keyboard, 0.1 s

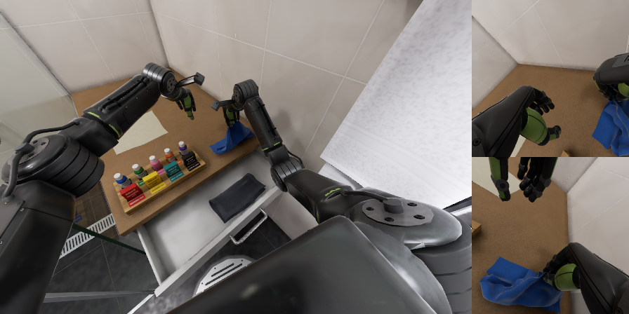R -25 450 570, 3 100 1, -47 0 88, 0, tips 15 40 125, 21 52 126, 5 49 126, -12 47 122, -27 49 109. L -179 377 552, 12 99 7, 11 5 -99, 36, tips 15 -21 124, 21 -72 125, 4 -72 125, -13 -72 121, -28 -74 109. Base. Head -25 50. Camera 1370, 0 77 64, 100 0 0

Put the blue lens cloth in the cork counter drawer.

R> d7 f11 s9
